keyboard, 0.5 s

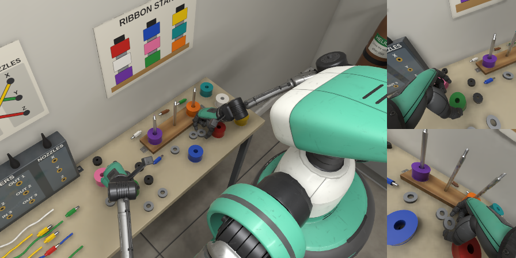R 103 1067 794, -12 98 -13, -71 0 70, 24, tips 15 20 124, 15 74 125, 6 43 74, -10 40 66, -22 39 60. L -146 986 537, 25 93 26, 71 1 -70, 48, tips 15 -4 125, 15 -90 125, 6 -44 74, -10 -40 66, -21 -39 59. Base. Camera 1081, 5 80 60, 100 -7 0

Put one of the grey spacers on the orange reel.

R> d1 x18 thumb 0 5 0 index 0 -7 0
